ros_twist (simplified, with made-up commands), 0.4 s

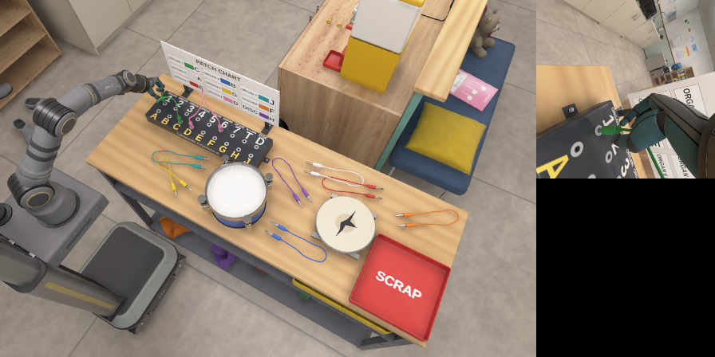R 628 -31 98, 7 -31 -95, 97 25 -1, 8, tips 12 25 104, 13 54 105, 5 36 62. Base. Camera -11 -874 1259, 39 22 -89, 48 -88 0

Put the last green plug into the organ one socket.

twist: {linear: {x: 0.002, y: -0.001, z: 0.002}, angular: {x: 0.35, y: 0.09, z: 0.00}}
gripper: {position: 0.002}
thumb: {thumb_x: 0.003, thumb_y: 0.002, thumb_z: 0.000}
index: {index_x: 0.000, index_y: -0.005, index_z: 0.000}
middle: {middle_x: 0.000, middle_y: 0.000, middle_z: 0.000}
cmd_vel: {linear: {x: 0.000, y: 0.000}, angular: {z: 0.000}}
